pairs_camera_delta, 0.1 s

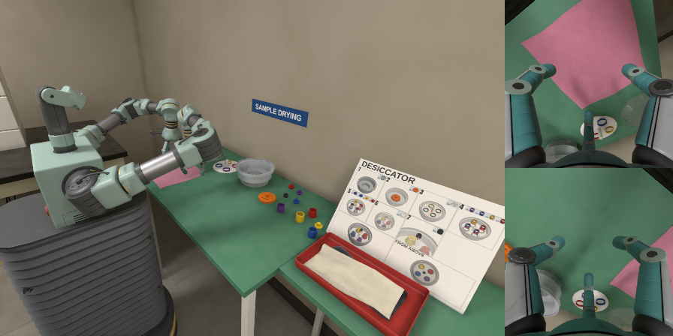R -247 8 1095, 6 94 34, -65 -22 73, 80, tips 0 -49 147, 42 24 147, -42 24 147. L -403 -72 1256, -12 85 52, -64 -46 61, 108, tips 0 62 146, 53 -31 147, -54 -31 147. Base. Camera 616, 3 -90 -44

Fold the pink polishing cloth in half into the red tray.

R: position x=+1 y=+0 z=+0 rotation rx=+0.1 ry=+0.0 rz=+0.1 grip=+1 thumb thumb_x=+0 thumb_y=+0 thumb_z=+0 index index_x=+0 index_y=+0 index_z=+0 middle middle_x=+0 middle_y=+0 middle_z=+0 | L: position x=+1 y=+0 z=+0 rotation rx=+0.1 ry=+0.0 rz=+0.1 grip=+1 thumb thumb_x=+0 thumb_y=+0 thumb_z=+1 index index_x=+0 index_y=+0 index_z=+0 middle middle_x=+0 middle_y=+0 middle_z=+1 | base forward=+0 left=+22 turn_left=+0.0
